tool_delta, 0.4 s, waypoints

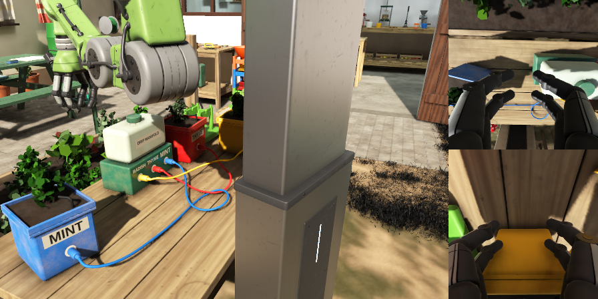R 108 459 1418, -7 98 -17, 91 0 -40, 70, tips 19 -43 147, 18 43 146, -18 43 147, -18 -43 147. L -403 254 936, 0 100 0, 43 0 90, 27, tips 18 22 146, 18 -22 147, -18 -21 146, -18 22 147. Base. Camera 542, 0 38 92, 100 1 0

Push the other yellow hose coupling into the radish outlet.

R500504522501501504501t500500500i500500500m500500500r500500500 L500500500500500500501t500500500i500500500m500500500r500500500 B500500500
